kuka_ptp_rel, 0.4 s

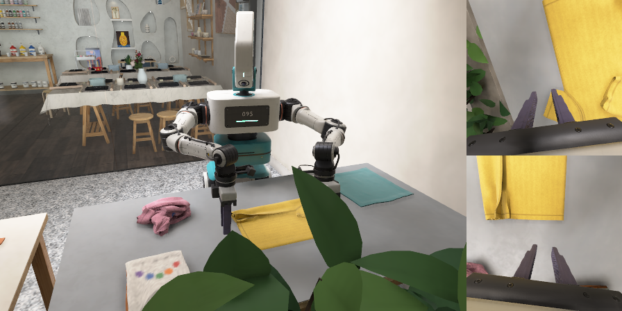R joints 87 20 -82 56 84 -95 -54, 600 -168 862, -1 0 -100, 100 1 -1, 36. L joints 86 17 -79 54 74 -86 -53, 658 153 861, 21 0 -98, -98 -2 -21, 36. Torso joints 284. Base. Camera 1451 -295 1478, -91 16 -38, 17 98 0

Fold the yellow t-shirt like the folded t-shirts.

R: PTP_REL {A1 0.09, A2 -1.80, A3 0.04, A4 -1.92, A5 -0.21, A6 0.05, A7 -0.62}
L: PTP_REL {A1 -0.08, A2 0.80, A3 0.34, A4 -0.26, A5 0.31, A6 -0.32, A7 -0.60}
